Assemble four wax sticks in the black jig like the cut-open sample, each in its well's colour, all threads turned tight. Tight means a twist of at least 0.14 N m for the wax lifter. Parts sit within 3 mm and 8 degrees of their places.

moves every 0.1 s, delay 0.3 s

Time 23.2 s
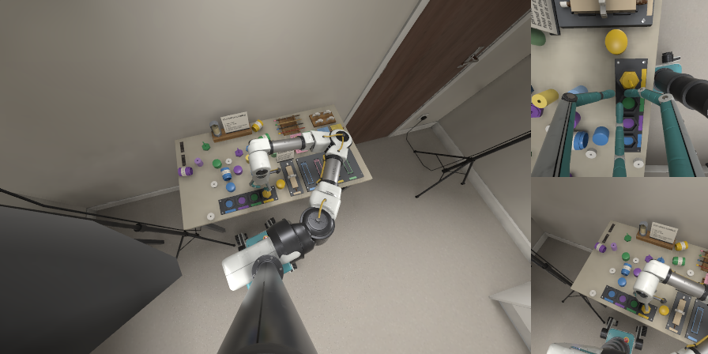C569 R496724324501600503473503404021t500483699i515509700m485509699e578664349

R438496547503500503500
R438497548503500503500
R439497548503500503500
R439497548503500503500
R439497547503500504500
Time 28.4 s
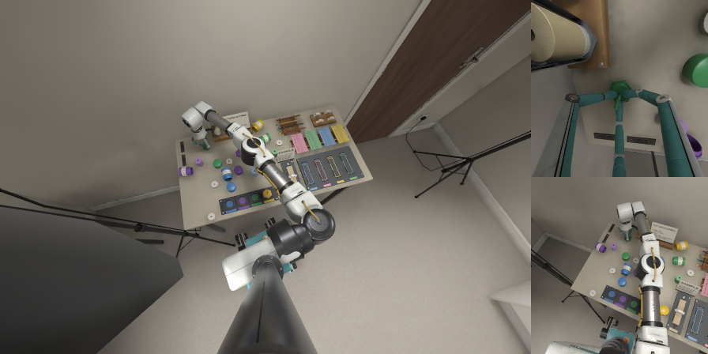C569 R408742394489599511473507404012t500488699i511506700m489506699e492662337

Rt500501499i498498499m502499499
Rt500505498i493495497m507496497
Rt500508496i489493494m511493495
R501497497i489494495m510494496
R502491496500499500500
R504484494500498500500i491495496
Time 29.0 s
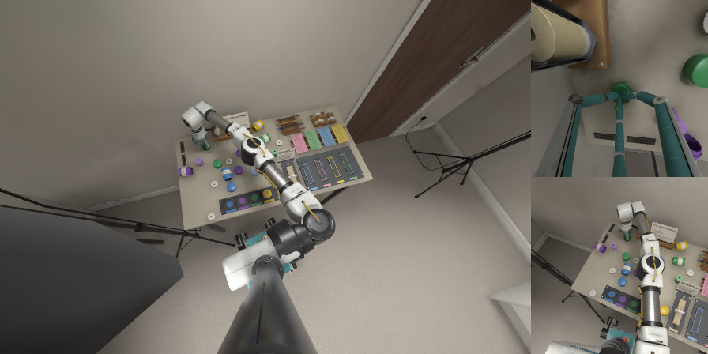C569 R408742394489599511473507404004t500492699i507504700m492505699e492662337

R512476486499495499500t500507498
R523472476497492499500
R535470464496488499500
R545470456495485498500
R550470450494484498500
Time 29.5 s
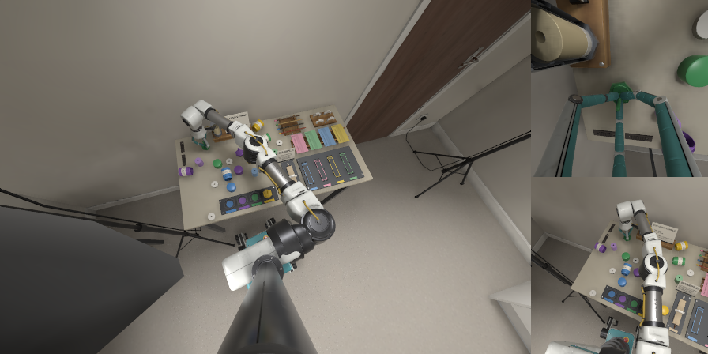C569 R411737391489599510476507403003t500493699i506504699m492504699e500661342

R552472448494483498500
R552475446494483498500
R553479446494483499500
R553485445493483499500
R554490444493483499500
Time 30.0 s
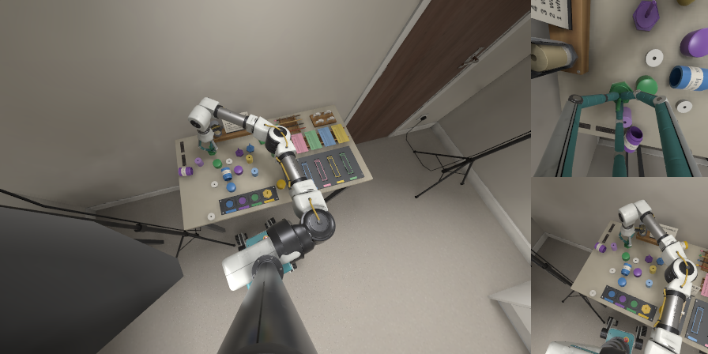C569 R428726373489599502497502400003t500493699i506504699m492504699e525661352

R554495444493483499500
R554497444493483500500
R554500444493483500500
R554504444494483501500
R554508445494483501500
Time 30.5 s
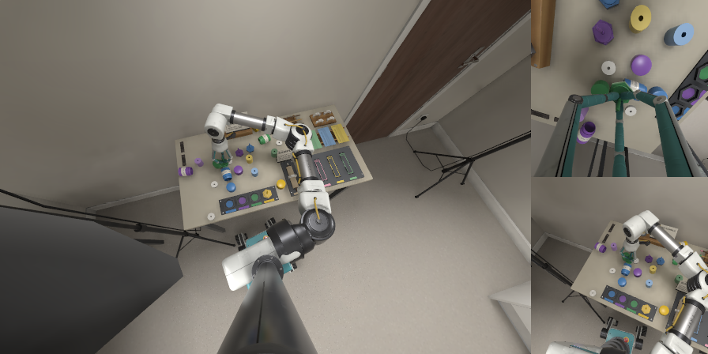C569 R450721351490599492520494402003t500493699i506504699m492504699e547664354

R553513445494483501500
R552517446493483501500
R550519447493484502500
R544520454494486502500
R536519462495488502500
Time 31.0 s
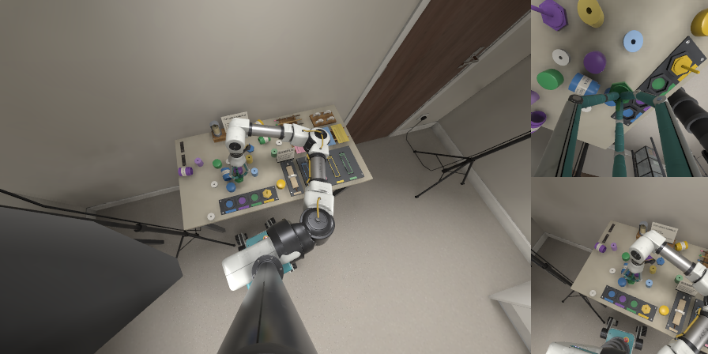C569 R472724329491598482543488410003t500493699i506504699m492504699e566670351

R525517473496491501500
R515514482497494500500
R508511490
R503509495499498500500
hold
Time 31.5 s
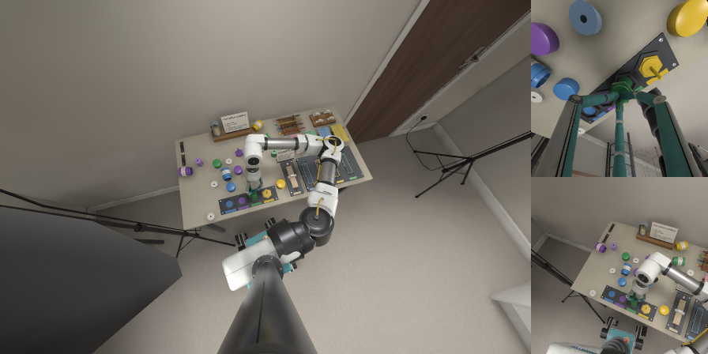C569 R487731313492596474557483420003t500493699i506504699m492504699e578674346

R500503499
hold
hold
Rm511494495
hold
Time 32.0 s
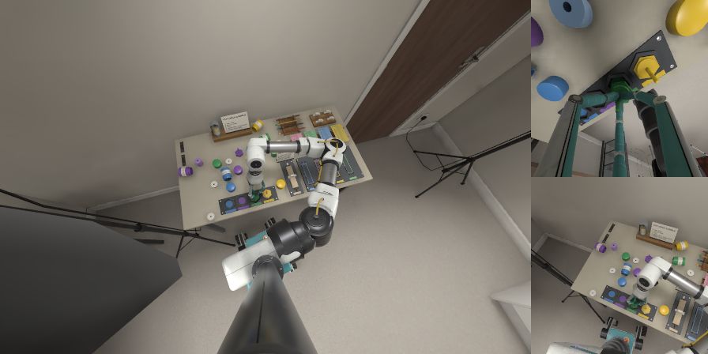C569 R489735311493596473560482422003t500493699i506504699m492504699e580676345

hold
Rt500506498i492496497m508495497
R499499499t500504498i493497497m507496497
hold
hold
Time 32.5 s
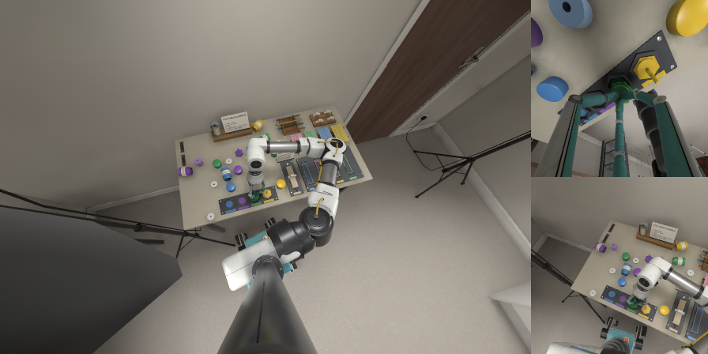C569 R489735311493596473560482422003t500493699i507504699m493504699e581676345

R499499499t500505499
hold
hold
R499499499501501501500
R499500500502502504500
